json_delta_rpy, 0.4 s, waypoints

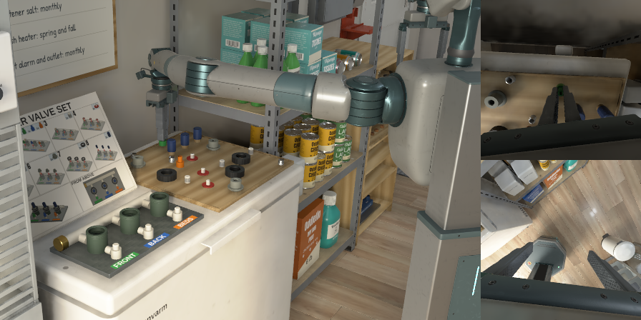R 504 -140 1162, 0 0 -100, 0 -100 0, 128. L 636 680 900, 0 0 -100, 82 -57 0, 12. Base. Camera -1382 915 1691, 89 -22 -40, -23 -97 4

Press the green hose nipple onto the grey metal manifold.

{"right": {"position": {"x": -0.5, "y": -0.4, "z": 0.2}, "rotation": {"roll": 0.1, "pitch": 0.0, "yaw": 0.0}}, "left": {"position": {"x": -48.7, "y": 12.9, "z": 64.1}, "rotation": {"roll": 0.1, "pitch": -0.1, "yaw": 0.0}, "grip": 0.00}, "base": {"forward": 0.1, "left": -0.1, "turn_left": 0.0}}
